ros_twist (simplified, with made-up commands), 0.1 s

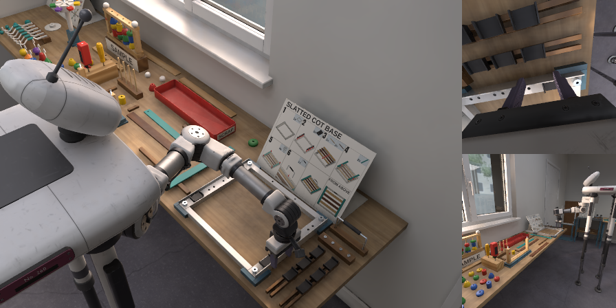R 634 -192 61, 0 0 -100, -100 -1 0, 56. Base. Camera -52 -725 1310, 48 55 -68, 75 -66 0

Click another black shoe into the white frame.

twist: {linear: {x: -0.006, y: -0.132, z: -0.033}, angular: {x: 0.00, y: 0.00, z: 0.00}}
gripper: {position: 0.056}
cmd_vel: {linear: {x: 0.000, y: 0.000}, angular: {z: 0.00}}
